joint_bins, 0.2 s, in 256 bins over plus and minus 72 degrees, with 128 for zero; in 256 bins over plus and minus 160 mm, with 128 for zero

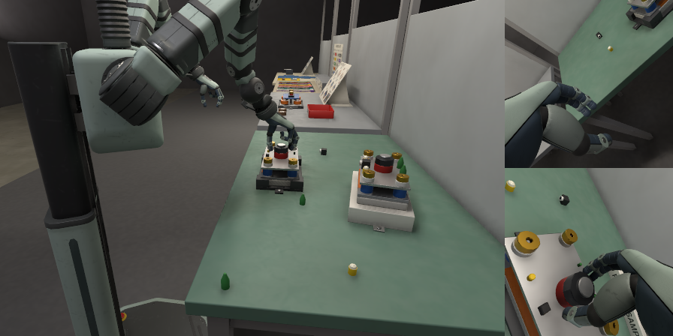R joints 134 -2 46 115 50 9 25, 479 -33 950, 0 0 -100, 100 -10 0, 51, tips 12 8 104, 20 71 105, 5 71 106, -8 34 50. L joints 163 16 -54 127 -43 -14 -58, 373 389 1016, 1 -1 -100, -94 34 -1, 37, tips 12 -15 105, 20 -64 105, 5 -64 105, -8 -34 55. Torso joints 723. Base. Camera 53 -863 1248, 34 86 -37, 93 -37 1

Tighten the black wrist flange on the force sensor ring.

131 141 116 132 94 132 75 161 128 128 128 128 128 128 128 128 128 128 127 130 128 128 128 128 128 128 128 118 128 128 128 128 128 128 128 128 128 128 128 128 128 128 128 128
